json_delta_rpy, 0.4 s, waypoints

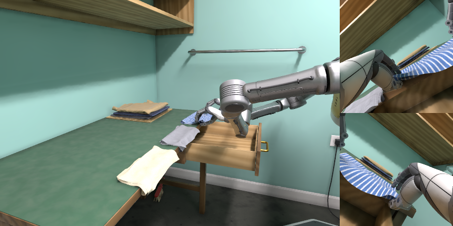R 748 -237 819, 75 13 -65, 64 11 76, 36, tips 12 12 134, 25 63 136, 7 64 135, -11 62 132. L 718 -21 819, 76 8 -64, -64 -7 -76, 17, tips 15 -30 134, 25 -63 136, 6 -64 136, -11 -64 131. Base. Camera 265 1093 1171, 48 -84 -25, -87 -50 -1

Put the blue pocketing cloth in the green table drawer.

{"right": {"position": {"x": -0.7, "y": -0.3, "z": 2.2}, "grip": 0.27, "thumb": {"thumb_x": 0.1, "thumb_y": -0.1, "thumb_z": 0.0}, "index": {"index_x": 0.1, "index_y": -9.6, "index_z": -0.8}, "middle": {"middle_x": 0.0, "middle_y": -8.1, "middle_z": 0.1}, "ring": {"ring_x": 0.0, "ring_y": -9.7, "ring_z": -0.9}}, "left": {"position": {"x": -0.4, "y": -1.0, "z": 3.0}, "grip": 0.02, "thumb": {"thumb_x": 1.3, "thumb_y": -7.1, "thumb_z": 0.3}, "index": {"index_x": 0.1, "index_y": 10.5, "index_z": -0.8}, "middle": {"middle_x": 0.0, "middle_y": 9.0, "middle_z": -0.9}, "ring": {"ring_x": 0.0, "ring_y": 8.1, "ring_z": 0.1}}, "base": {"forward": -0.1, "left": 0.0, "turn_left": 0.0}}
